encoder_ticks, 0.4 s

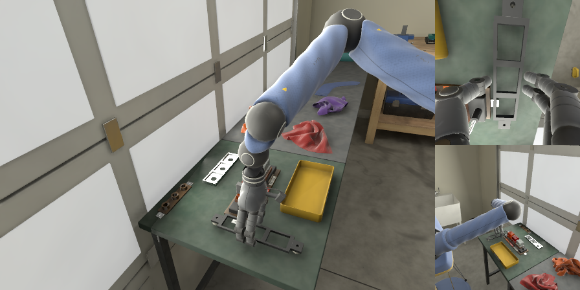R joints 117 19 -110 114 -69 18 88, 651 24 834, 0 2 -100, -10 99 2, 64, tips 0 -44 176, 15 43 178, -15 43 178. Torso joints 476. Base. Camera 373 521 1465, 52 -68 -51, -82 -57 -9
3379,2268,797,3348,1265,2257,3051,64,0,-44,176,15,43,178,-15,43,178,476,0,0,2048

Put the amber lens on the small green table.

3390,2270,805,3346,1256,2272,3048,65,0,-44,176,15,43,178,-15,43,178,476,0,0,2048
